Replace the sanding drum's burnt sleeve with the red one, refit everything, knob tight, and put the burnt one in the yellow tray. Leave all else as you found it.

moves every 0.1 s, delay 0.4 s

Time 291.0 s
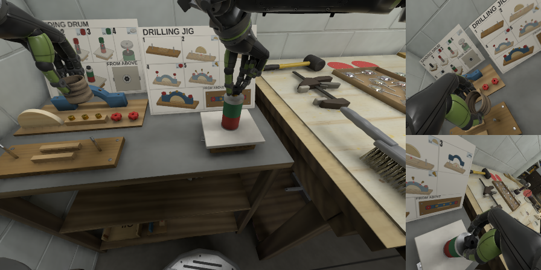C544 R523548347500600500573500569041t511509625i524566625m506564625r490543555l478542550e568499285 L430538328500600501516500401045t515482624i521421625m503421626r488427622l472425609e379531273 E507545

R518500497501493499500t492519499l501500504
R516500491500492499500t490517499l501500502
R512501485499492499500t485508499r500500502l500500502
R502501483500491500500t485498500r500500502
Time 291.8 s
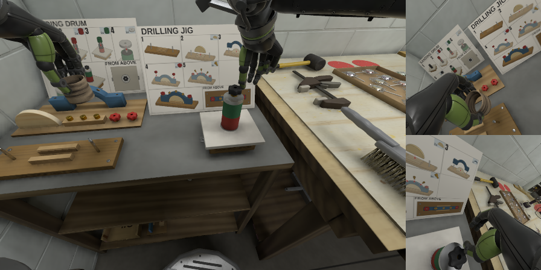C545 R530548347499600500557500582036t515527622i523577626m506577626r490541564l478540557e579500281 L431538328500600500516500401045t515482624i521421625m503421626r488427622l472425609e378531272 E507545

R487500505500493501500t510495502
R487499509500493501500t513497502l501499501
R489500512501493501500t516502501
R494500515501493500500t516508501
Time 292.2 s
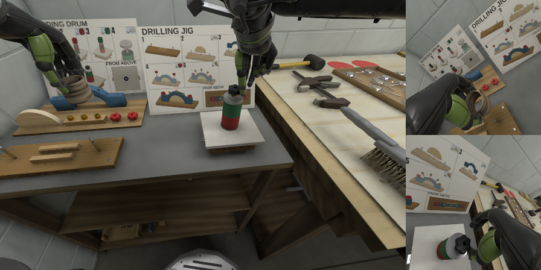C544 R526548345501600500548500588045t505518623i523577626m506577626r490541566l478540559e579500282 L430538328500600500516500401045t515482624i521421625m503421626r488427622l472425609e379531272 E507545

R502501516500494500500t511514500
R509500513500494500500t505515499
R514499508501494501500t500513499
R515499503501493501500t495510499
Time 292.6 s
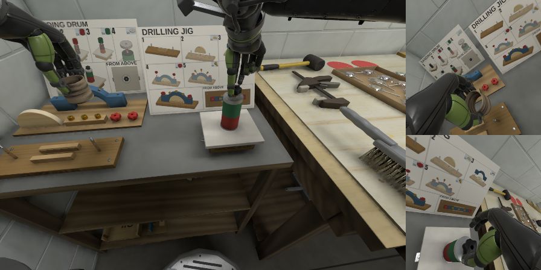C544 R521548349500600500537500593057t518506625i523577626m506577626r490541566l479539560e577502284 L430538328500600500516500401045t515482624i521421625m503421626r488427622l472425609e379531273 E507545

R516500497500493500500t491506499
R513501492500493500500t489500500e516500492 Lt499487498m501504499
R509501488500492500500t487494501
R503501485500492500500t488488502
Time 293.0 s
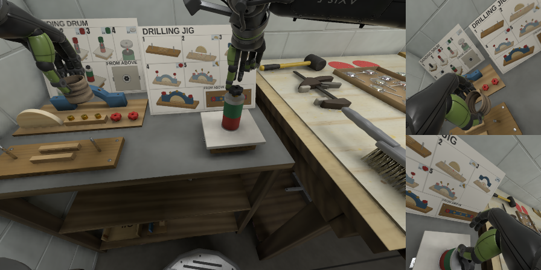C545 R524548353500600500528500596040t529523623i523577626m506577626r490541566l479539560e582504284 L431538328500600500516500401045t515482624i521421625m503421626r488427622l472425609e379531272 E507545

R497501485500492500500t491485502
R491500488500492500500t496483502
R487500492500493500500t500486502 Lt502487498
R485500496500493500500t504489501
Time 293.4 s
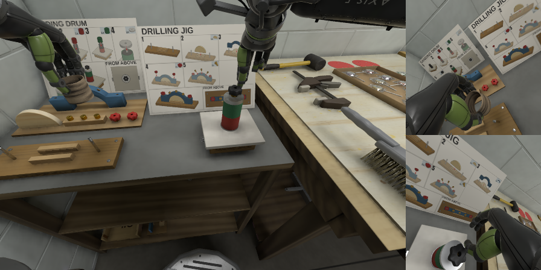C545 R527548349500600501518500598033t514530622i523577626m506577626r490541566l479539560e587504281 L430538328500600500516500401045t514482624i521422625m504421626r488427622l472425609e378531272 E507545

R484499500500493500500t507494501
R485499505500493500500t510499501
R488499508500493500500t511505501
R494499512500493501500t510510501
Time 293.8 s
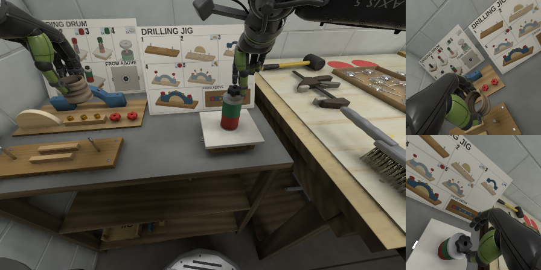C544 R523549347500600501507499600052t506511624i523577626m506577626r490541566l479539560e587505282 L430538328500600500516500401046t514482624i521422625m504421625r488427622l472425609e378531272 E507545

R500500514500494501500t506515500
R507500513500494500500t502517500
R512500510501493500500t497517499
R516500505501493500500t495512499
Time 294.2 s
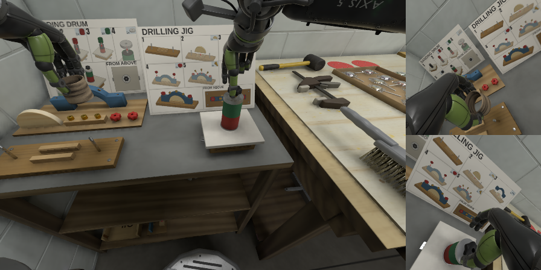C544 R518548349500600500496500600060t518503624i523577626m506577626r490541566l479539560e585506285 L430538328500600500516500401046t514482624i521422625m504421625r488427622l472425609e379531273 E507545

R518500501500493500500t492509499
R516500495500493500500t489501500
R511501489500492500500t488494501 Lt502487498
R505501485500492500500t487489502
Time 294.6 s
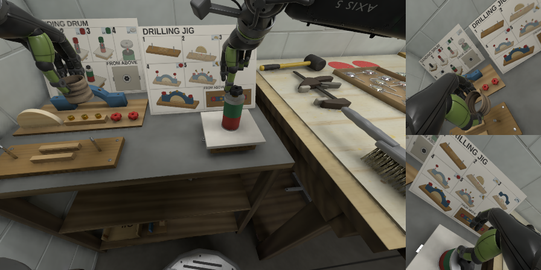C545 R520548353500600501486499599040t528522623i523577626m506577626r490541566l479539560e588509285 L431538328500600500516500401046t514482624i521422625m504421625r488427622l472425609e379531272 E507545

R499501485500492500500t491485502
R492501486500492500500t496485502
R488500489500493500500t501488501
R482499489t505491501
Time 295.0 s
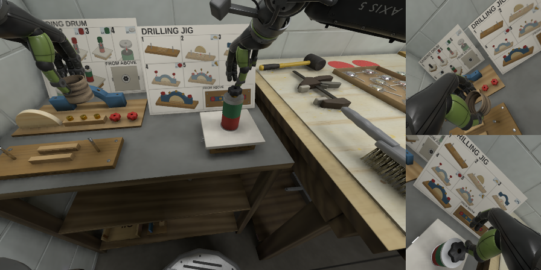C545 R524548350500600501476499597033t512529622i523577626m506577626r490541566l479539560e593511283 L430538328500600500516500401046t515482624i521422625m504421625r488427622l472425609e378531272 E507545

R479499488t509495501e488492501
R485499484t512501501e494491497
R497499480t511506501
R508499479t504506500
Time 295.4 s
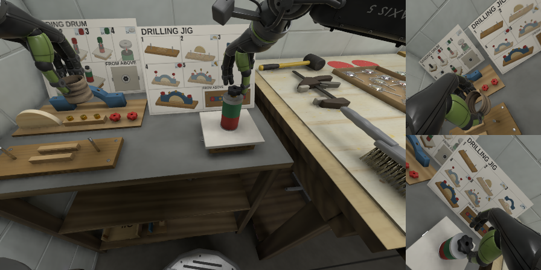C545 R519549346500600501467499594053t503510623i523577626m506577626r490541566l479539560e593511284 L430538328500600500516500401046t515482624i521422625m504421625r488427622l472425609e378531272 E507545

R513499481t500505500
R519499490
R524499499499500500500t499502500
R528500506m498490498
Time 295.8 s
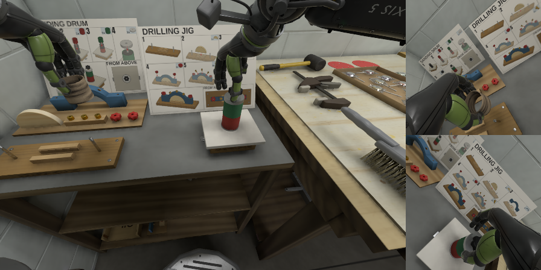C545 R517549338500600501467499594050t516513625i523577626m506577626r490541566l479539560e594509281 L430538328500600500516500401046t515482624i521422625m504421625r488427622l472425609e379531272 E507545

R527500509i499496500m498487498
R518500513i498490499m499490498
R506500518i498489499m500499500
R494500520i499496500m501502501
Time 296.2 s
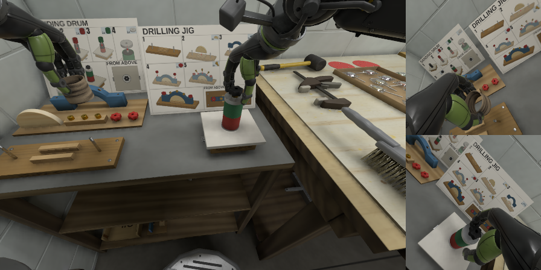C545 R525549338499600501466499594053t515516624i525585626m506583626r490541566l479539560e602512277 L431538328500600500516500401046t515482624i521422625m504421625r488427622l472425609e379531272 E507545

R488500518i500501500m501503501
R483499509e483494508
R479499499
R477498491
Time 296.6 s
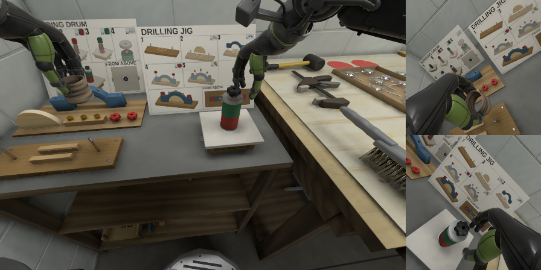C544 R527549345500600500467500594044t515516624i523575625m506576625r490541566l479539560e599513281 L430538328500600500516500401046t515482624i521422625m504421625r488427622l472425609e378531272 E507545

R476498486t508503500
R484498482t511508501
R495499480t509511500
R506499479t502504500
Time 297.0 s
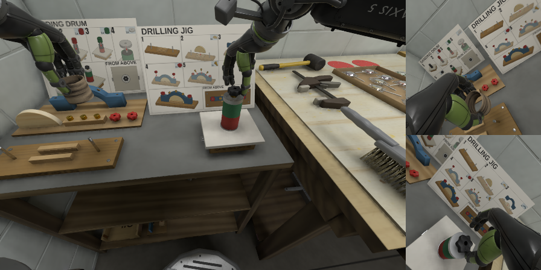C545 R520549346500600500467500594053t506509624i523577625m507577625r490541566l479539560e592511283 L430538328500600500516500401046t515482624i521422625m504421625r488427622l472425609e378531272 E507545

R513499481t499500500
R520499489t498498500
R524499499t498498500
R528500506m498491498
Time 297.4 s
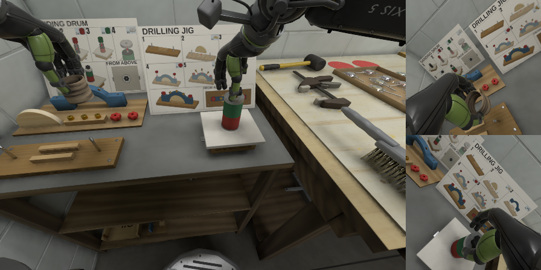C545 R517549338500600500467500594044t518518624i523577625m507577625r490541566l479539560e594509281 L430538328500600500516500401046t515482624i521422625m504421625r488427622l472425609e379531272 E507545

R528501509m497486498
R518500513i498491500m498489498
R505499517i499490500m500498500e492500507
R493499519i500496500m501502501e486497510
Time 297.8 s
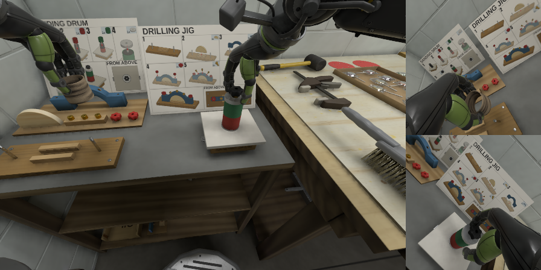C545 R525549338499600501466499594053t515516624i525585625m507584626r490541566l479539560e602512277 L431538328500600500516500401046t515482624i521422625m504421625r488427622l472425609e379531272 E507545

R488500518i500501500m501503501
R483500509
R481499498m500501500
R490498486
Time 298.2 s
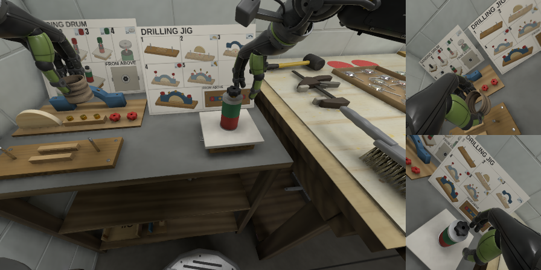C544 R527549345500600500467500594044t515516624i524575625m506575625r490541566l479539560e599513280 L430538328500600500516500401046t515482624i521422625m504421625r488427622l472425609e378531272 E507545

R499498479t507503500
R503498484t508505500
Rt502502500
hold
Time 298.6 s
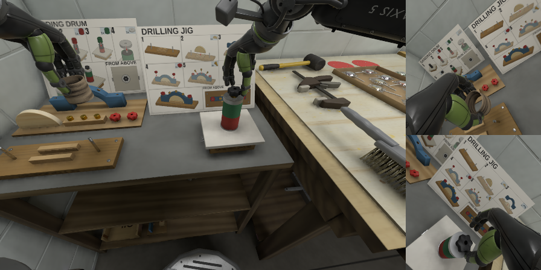C545 R521549345500600500467500594049t510513624i523577625m507577625r490541566l479539560e595512282 L430538328500600500516500401046t515482624i521422625m504421625r488427622l472425609e378531272 E507545

Rt499499500
Rt499499500
hold
hold
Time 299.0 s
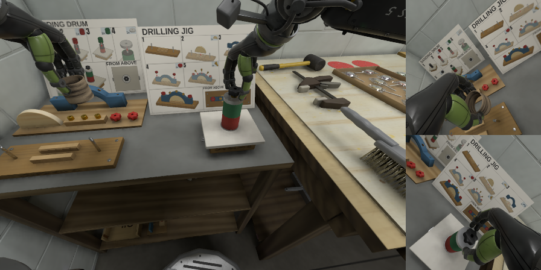C545 R522549342500600500467500594045t516517624i523577625m507577625r490541566l479539560e597511281 L430538328500600500516500401046t515482624i521422625m504421625r488427622l472425609e379531272 E507545

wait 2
R509499511
R513499520
R501500514
R484500501
R476499492
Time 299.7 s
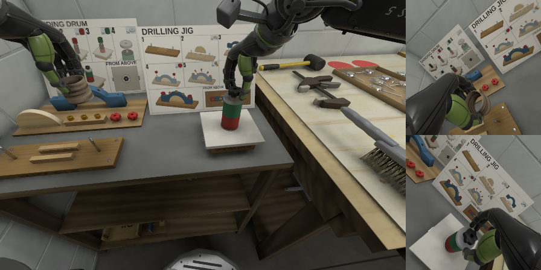C545 R522549342500600500467500594046t515516624i523577625m507577625r490541566l479539560e597512281 L430538328500600500516500401046t515482624i521422625m504421625r488427622l472425609e379531272 E507545

R476499487t506503501e487490501
R483499482t510508501
R495499479t509511500
R507498479t502504500
